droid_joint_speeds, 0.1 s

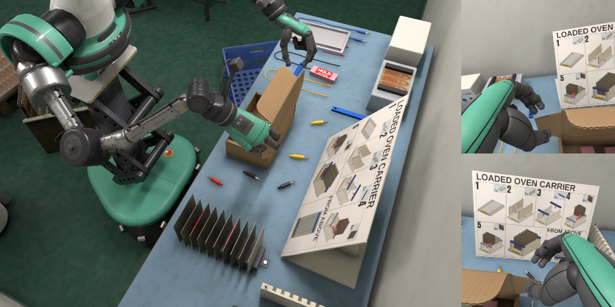R joints 73 32 -40 84 48 -77 58, 676 -144 208, 13 47 -87, 96 -28 0, 30, tips 15 24 124, 24 69 126, 6 70 126, -10 40 66, -22 39 60. L joints 70 37 -42 94 45 -74 63, 658 136 213, 23 -43 -87, -96 -27 -12, 31, tips 15 -24 125, 23 -70 125, 6 -70 125, -10 -40 66, -21 -39 60. Torso joints 236. Base. Camera 862 -693 961, -26 51 -82, 90 42 -3

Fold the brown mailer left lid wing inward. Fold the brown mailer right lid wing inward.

[0.00, 0.00, 0.00, -0.01, 0.00, 0.00, -0.01, 0.69, 0.000, 0.000, 0.000, 0.000, 0.000, 0.000, 0.000, 0.000, 0.000, 0.000, 0.000, 0.000, 0.000, 0.000, 0.000, 0.18, -0.21, 0.02, -0.48, 0.21, -0.10, -0.19, 0.68, 0.000, 0.000, 0.000, 0.000, 0.000, 0.000, 0.000, 0.000, 0.000, 0.000, 0.000, 0.000, 0.000, 0.000, 0.000, 0.000, 0.000, 0.000, 0.00]
